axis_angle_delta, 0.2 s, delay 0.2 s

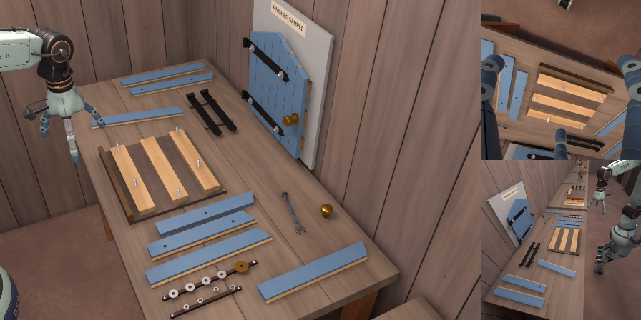R 292 184 313, 0 0 -100, 0 100 0, 142, tips 0 -82 147, 71 41 147, -71 41 147. Base. Camera 397 -860 1070, 23 72 -65, 96 -29 2

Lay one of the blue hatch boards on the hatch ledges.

position: -0.1 0.0 -1.1
